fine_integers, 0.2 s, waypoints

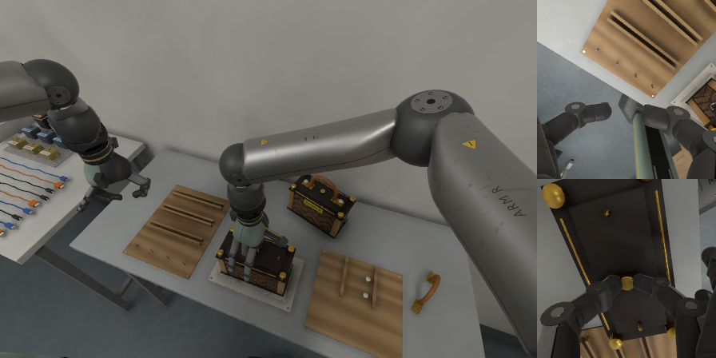R 428 70 144, -3 -5 -100, -91 42 1, 9, tips 0 -13 144, 23 77 145, 0 13 146, -23 78 145. L 485 403 252, 0 0 -100, 27 -96 0, 25, tips 0 22 129, 23 -98 133, 0 -21 131, -23 -103 129. Base. Camera 135 10 760, 66 6 -75, 9 -100 0
42845,7026,14359,16559,-26030,381,855,0,-1319,14395,2303,7724,14524,0,1306,14591,-2303,7816,14467,48461,40256,25218,31126,4213,22,2547,0,2214,12886,2303,-9793,13325,0,-2103,13088,-2303,-10253,12930,0,0,0

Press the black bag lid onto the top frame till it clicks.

42831,7039,14494,16607,-26126,370,0,0,-176,13901,2303,7824,14523,0,-449,13791,-2303,7767,14452,48406,40232,25229,31173,4203,45,2626,0,2203,12890,2303,-10180,12945,0,-2138,13003,-2303,-10215,12891,12,5,-1
